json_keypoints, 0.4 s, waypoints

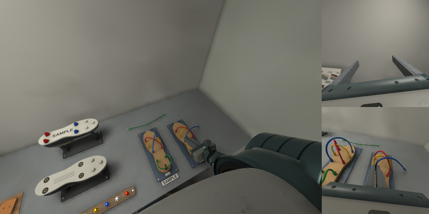R 358 -335 907, 83 4 -56, 4 -100 -1, 4. L 428 512 1355, 99 -9 -7, -7 -96 28, 128. Base. Head -27 49. Camera 119 -34 1601, 59 -30 -75, -45 -89 0
{"right": {"points": [258.1, -339.0, 973.5, 357.3, -322.4, 907.0, 358.2, -346.8, 906.7]}, "left": {"points": [308.9, 522.4, 1363.5, 423.2, 440.8, 1376.1, 433.0, 582.4, 1334.1]}, "base": [0.0, 0.0, 0.000], "head": [-0.469, 0.847]}

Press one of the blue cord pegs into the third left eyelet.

{"right": {"points": [255.7, -341.4, 965.2, 354.9, -327.5, 898.5, 355.7, -347.8, 898.4]}, "left": {"points": [309.3, 522.1, 1363.5, 423.7, 440.5, 1376.0, 433.5, 582.1, 1334.1]}}
